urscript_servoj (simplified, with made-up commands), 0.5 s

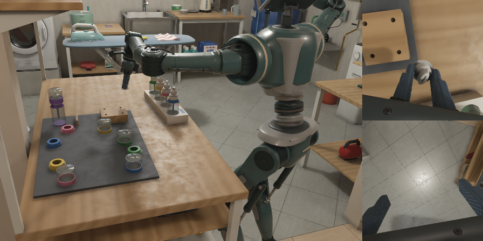R joints -1 113 24 99 -62 107 -161, 346 -436 350, 0 0 -100, 0 100 0, 110. L joints 87 54 -84 81 -104 88 71, 557 378 133, 16 14 -98, 69 -73 1, 26. Torso joints 417. Base. Camera -602 1170 639, 64 -63 -44, -69 -72 3
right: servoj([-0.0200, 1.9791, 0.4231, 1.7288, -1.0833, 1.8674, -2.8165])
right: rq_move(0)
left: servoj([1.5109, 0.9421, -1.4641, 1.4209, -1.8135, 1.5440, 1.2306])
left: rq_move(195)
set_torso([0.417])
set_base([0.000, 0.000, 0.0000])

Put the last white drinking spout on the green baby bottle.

right: servoj([-0.0196, 1.9781, 0.4228, 1.7289, -1.0835, 1.8671, -2.8166])
left: servoj([1.5732, 0.6859, -1.4369, 1.4286, -1.7985, 1.6786, 1.4727])
left: rq_move(217)
set_base([0.000, 0.000, 0.0001])
